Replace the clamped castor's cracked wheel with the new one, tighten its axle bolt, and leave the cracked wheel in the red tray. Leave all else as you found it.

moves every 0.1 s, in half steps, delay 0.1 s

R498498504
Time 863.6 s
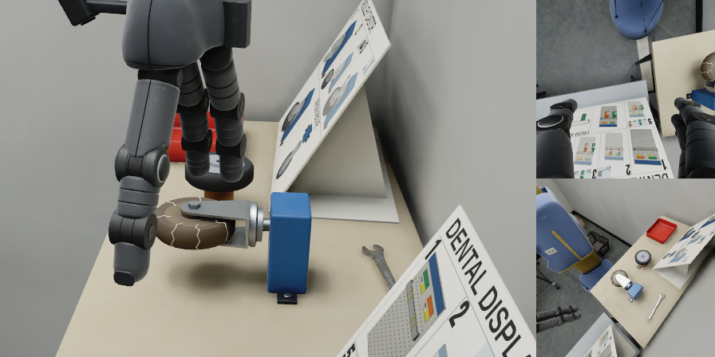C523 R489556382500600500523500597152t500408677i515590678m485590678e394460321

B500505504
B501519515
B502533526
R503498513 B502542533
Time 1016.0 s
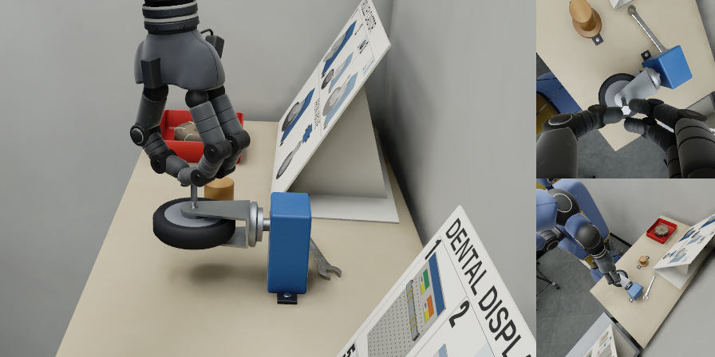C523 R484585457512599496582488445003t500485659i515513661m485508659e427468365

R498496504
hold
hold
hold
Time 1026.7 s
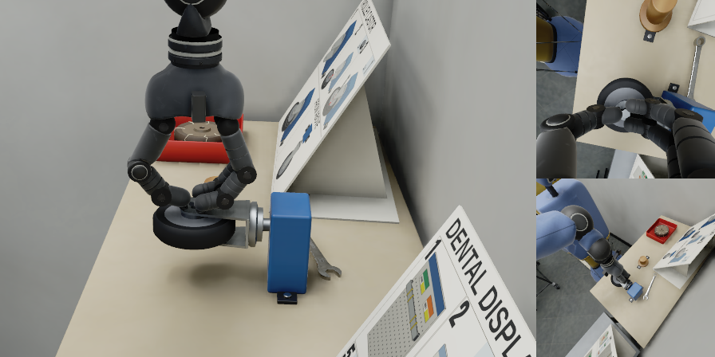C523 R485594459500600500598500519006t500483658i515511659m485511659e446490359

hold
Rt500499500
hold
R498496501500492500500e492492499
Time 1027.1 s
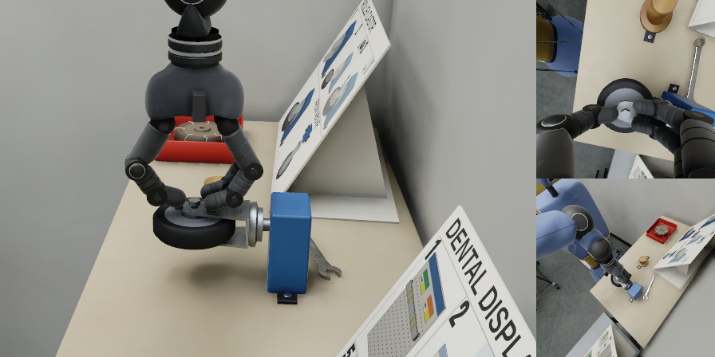C523 R485594459500600500598500519019t500478659i515519660m485520660e446490359

R498494501500482500500t500501500e479472506
R497492502500466500500e478470507
R497494502500448500500e487482503
R498498501499428498500
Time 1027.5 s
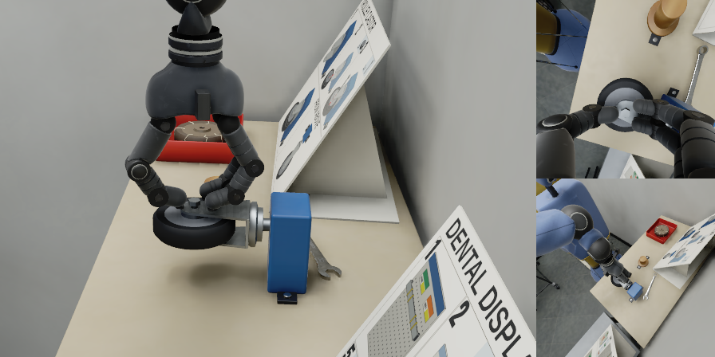C523 R485593459500600500594500533019t500479659i515519660m485520660e442485361

R498498501499414498500e493494500
R498496501500406500500
R498496501500402500500e490490500
R500498503500402500500
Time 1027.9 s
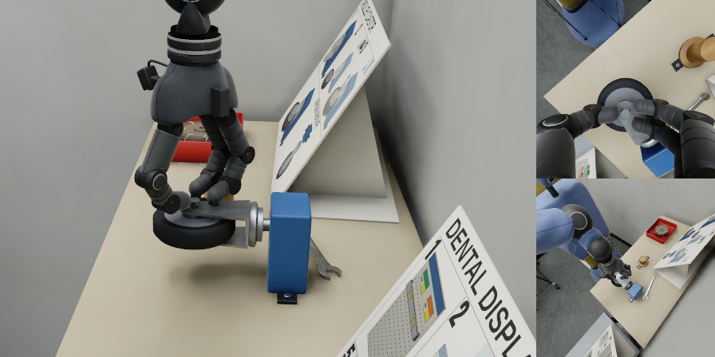C523 R485593459500600500558500581018t500479659i515519660m485520660e441483362

R498498504500402500500e492488503
R497498502500404500500
R497496502499408498500
R498498501499408498500
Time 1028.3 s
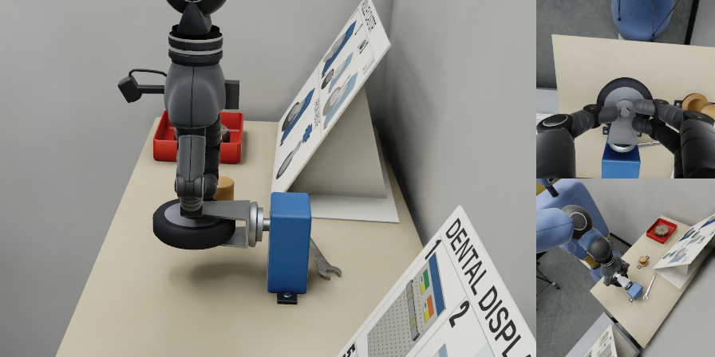C523 R485593459500600500489500599018t500479659i515519660m485520660e439480363

R498498501500406500500
R498498501500406500500
R497496502499404498500
R497496502499404498500e491490502
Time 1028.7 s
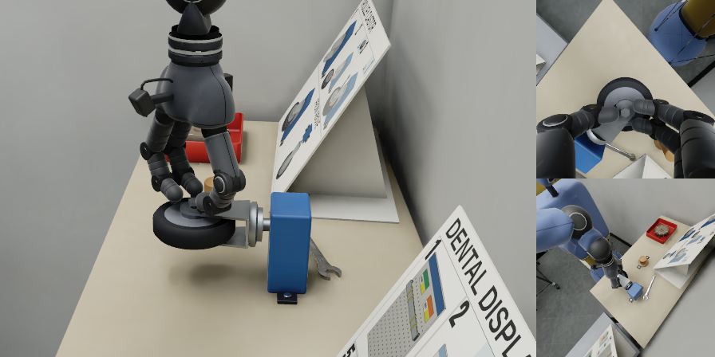C523 R485594459500600500428500569018t500479659i515519660m485520660e438479363

R497498502500404500500
R498498501500402500500e490488503
R498498501500404500500
R497496502500404500500e489488506
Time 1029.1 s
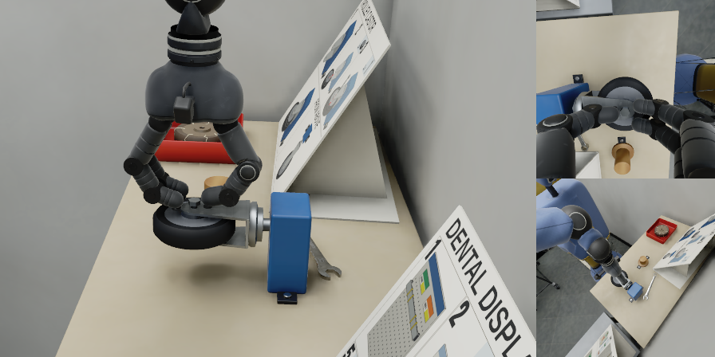C523 R485594459500600500400500503018t500479659i515519660m485520660e436477364

R498496501499404498500
R498496501500402497500e489488506
R497498502500402500500
R497498502500402500500e490488507
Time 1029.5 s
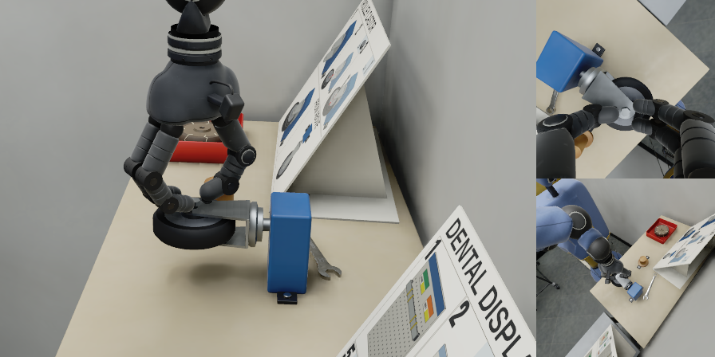C523 R485593459500600500423500436018t500479659i515519660m485520660e434473366

R500498503500404500500
R498498501500402500500e490486507
R498498501500404500500
R497496502500402497500e488486507
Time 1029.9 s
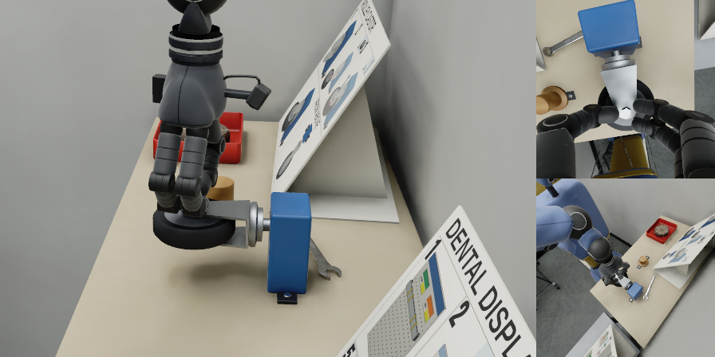C523 R485593459500600500486500401018t500479659i515519660m485520660e432470369

R497498502500404497500
R497500502500404500500e490488510
R498504501500412500500
R498500501500446500500
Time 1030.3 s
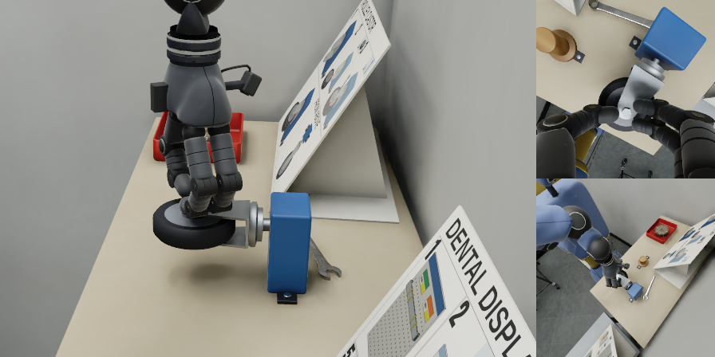C523 R485594459500600500555500417018t500479659i515519660m485520660e429467371

R498498501500482500500
hold
hold
Rt500505500i500495500m500495500
hold
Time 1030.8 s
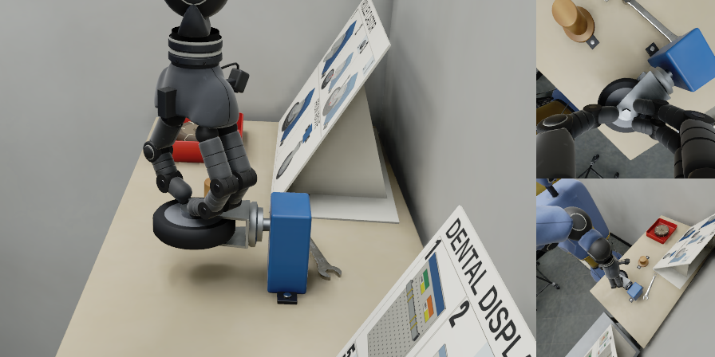C523 R485594459500600500574500432018t500479659i515519660m485520660e428466372

hold
Rt500504500i500495500m500495500
Ri500495500m500495500
Rt500498499i500495500m500495500
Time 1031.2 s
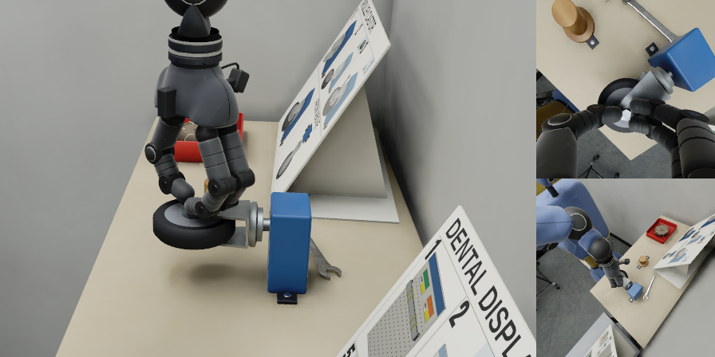C523 R485594459500600500574500432008t500484659i515514660m485515660e428466372

Rt500498499i500495500m500495500
Ri500496500m500495500
Rt500503499i500500499m500500499
Rt500506499i500499499m500499499
Rt500505500i500499500m500498500
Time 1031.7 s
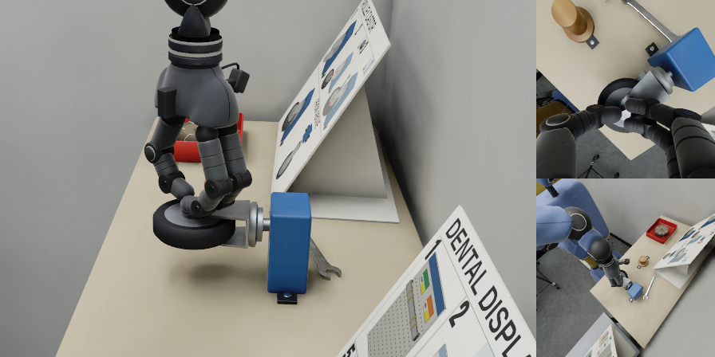C523 R485594459500600500574500432002t500484658i515508659m485509659e428466372

Rt500501499m500499500
Rt500501498i500498499m500498499
Rt500502498m500498499
Rt500502499i500498499
Ri500499501e507508492
R498498501500502500500m500499500e511514489
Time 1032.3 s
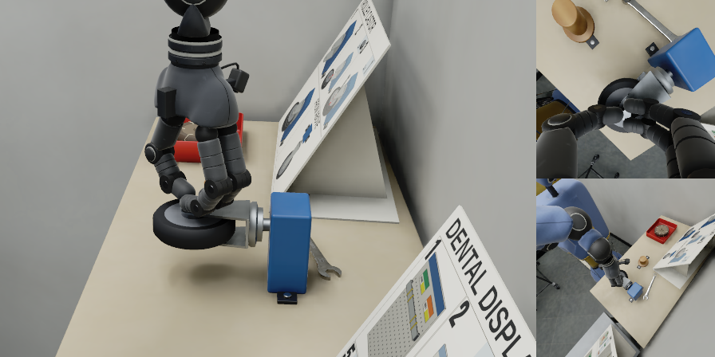C523 R485594460500600500574500432000t500485658i515506659m485507659e428466372

R498498501500510500500e510514490
R498498501500520500500i500499500m500499500
R498498501500536500500t500503499i500499499
R498498501500552500500m500498499
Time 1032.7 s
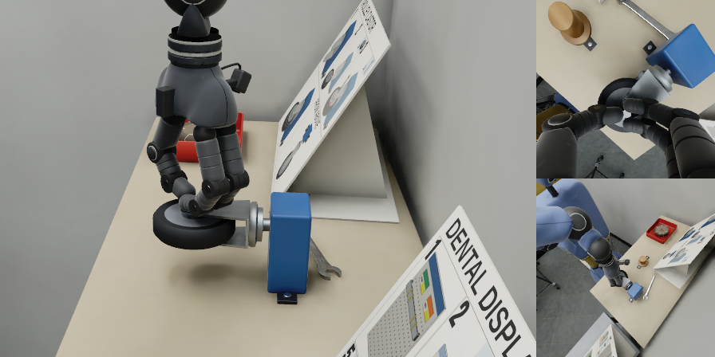C523 R485594459500600500570500429000t500485658i515506660m485507659e430468370

R498498501500572500500e511514491
R498498501500590500500
R498498501500598500500e514518489
R498500501500598500500t500503499i500499500
